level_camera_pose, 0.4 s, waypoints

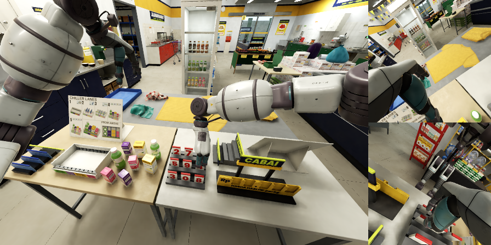R 86 503 377, 1 100 6, -15 7 -99, 22, tips 21 37 154, 30 79 155, 6 79 155. L -244 162 568, 0 100 0, -22 0 -98, 119, tips 22 14 152, 30 -130 154, 6 -130 154. Base. Camera 642, 0 60 80, 100 0 0
R521626344501600506485507401022t500500500i500500500m500500500 L439541392500600500478500402119t500500500i500500500m500500500 B500500500

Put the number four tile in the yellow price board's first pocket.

R522634346500600506486506401022m500501500
